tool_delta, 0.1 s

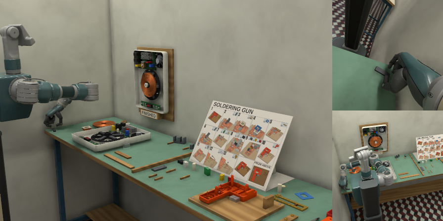R -680 586 2163, 0 100 0, -92 0 -39, 13, tips 17 27 106, 18 67 108, 6 43 74, -10 40 66, -22 39 60. Base. Camera 605, 0 22 98, 100 1 0

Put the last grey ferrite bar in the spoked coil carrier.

R506501517500500499501t500500500i500500500m500500500r500500500l500500500 B500500500
